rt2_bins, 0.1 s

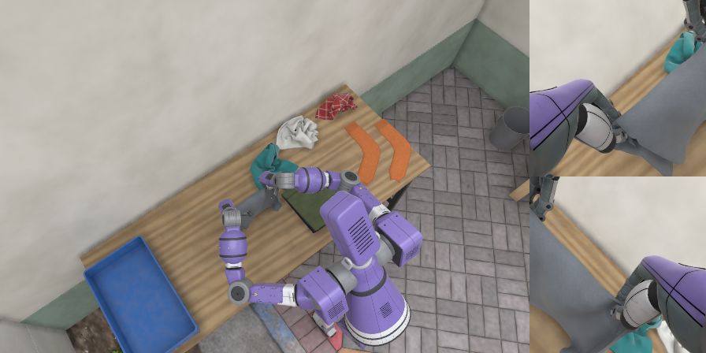R 604 64 246, -1 -1 -100, 96 26 -1, 0, tips 15 44 121, 16 60 125, 3 59 125, -13 55 122. L 599 270 244, -2 0 -100, -98 18 2, 0, tips 19 -43 122, 21 -60 126, 4 -56 125, -12 -51 122. Base. Camera -62 449 1983, 37 -21 -90, -58 -82 -5

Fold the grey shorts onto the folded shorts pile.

0 128 125 137 128 128 126 255 128 128 128 128 128 128 128 128 128 128 128 128 128 126 137 128 128 126 255 128 128 128 128 128 128 128 128 128 128 128 128 128 128 128
